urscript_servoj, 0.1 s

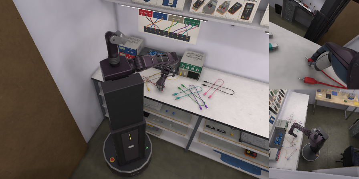R joints 38 75 -98 71 -50 69 35, 169 -419 816, -21 3 -98, -47 88 12, 6, tips 14 28 104, 15 47 106, 4 46 106, -11 40 103, -24 41 91. Torso joints 779. Base. Camera -822 146 2125, 62 -19 -76, -33 -94 -3
servoj([0.6563, 1.3029, -1.7179, 1.2316, -0.8713, 1.2078, 0.6098])
rq_move(236)
set_thumb([0.014, 0.028, 0.104])
set_index([0.015, 0.047, 0.106])
set_middle([0.004, 0.046, 0.106])
set_ring([-0.011, 0.040, 0.103])
set_little([-0.024, 0.041, 0.091])
set_torso([0.779])
set_base([0.000, 0.000, 0.0000])

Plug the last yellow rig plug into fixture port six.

servoj([0.6983, 1.4074, -1.6943, 1.3760, -0.8900, 1.1847, 0.6982])
rq_move(255)
set_thumb([0.015, 0.048, 0.097])
set_index([0.016, 0.033, 0.101])
set_middle([0.004, 0.038, 0.103])
set_ring([-0.011, 0.039, 0.102])
set_little([-0.024, 0.040, 0.091])
